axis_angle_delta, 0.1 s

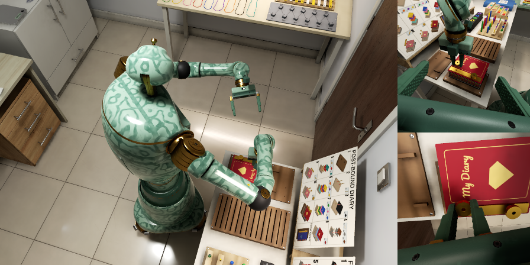R 402 -296 99, -1 0 -100, -76 65 1, 22. L 462 -105 273, -38 -83 -40, -86 48 -19, 110. Base. Camera -187 -711 1521, 27 44 -86, 84 -55 -2

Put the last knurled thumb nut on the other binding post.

right position: 0.1 0.1 0.0; gripper: 0.0
left position: 0.0 0.0 0.0; rotation: 0.86 -0.51 0.06 0.1
base: 0.0 0.0 0.0
